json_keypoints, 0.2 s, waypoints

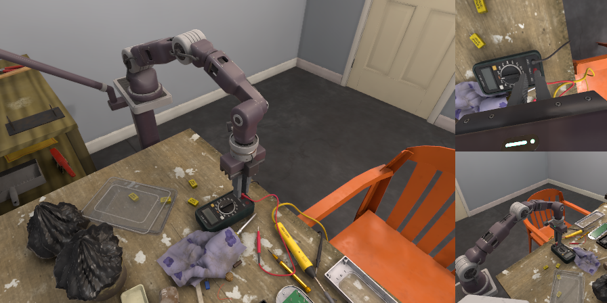R 653 58 82, -1 0 -100, -2 100 0, 16. Camera 1057 -253 683, -62 41 -67, 55 83 0
{"arm": {"points": [654.8, 57.9, 202.0, 653.9, 39.7, 82.1, 653.0, 75.5, 82.0]}}

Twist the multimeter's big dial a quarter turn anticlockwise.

{"arm": {"points": [653.7, 48.9, 201.9, 647.9, 31.5, 81.9, 657.7, 65.9, 81.8]}}
